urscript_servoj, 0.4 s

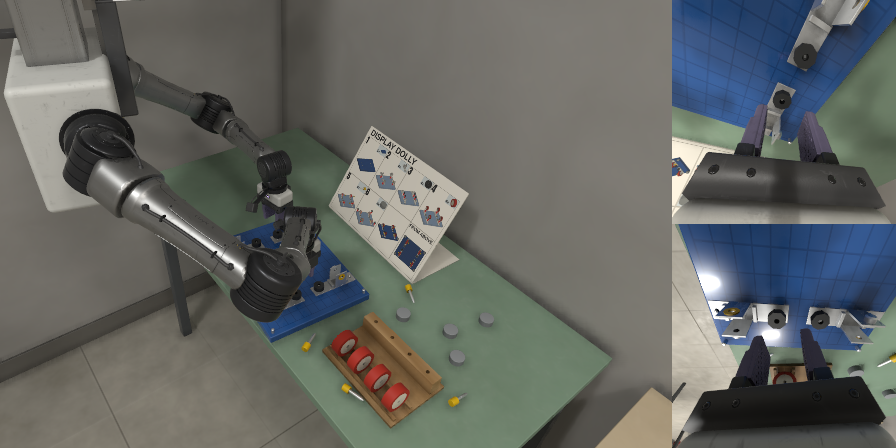R joints 61 50 -93 111 62 -74 -50, 427 -236 112, 1 -1 -100, 91 42 0, 40. L joints 52 18 -81 97 55 -90 101, 435 10 111, 0 -1 -100, -43 90 0, 40. Torso joints 482. Base. Camera 114 -1117 1052, 32 70 -63, 93 -37 6
servoj([1.0654, 0.8760, -1.6244, 1.9308, 1.0896, -1.2873, -0.8692]) # right
rq_move(146) # right
servoj([0.9155, 0.3147, -1.4178, 1.6935, 0.9536, -1.5727, 1.7685]) # left
rq_move(146) # left
set_torso([0.482])
set_base([0.000, 0.000, 0.0000])

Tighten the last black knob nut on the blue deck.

servoj([1.0759, 0.8670, -1.7107, 1.9072, 1.0693, -1.2120, -1.3582]) # right
servoj([0.8386, 0.2923, -1.3539, 1.6195, 0.8711, -1.5709, 2.1974]) # left
set_base([0.000, 0.000, -0.0001])
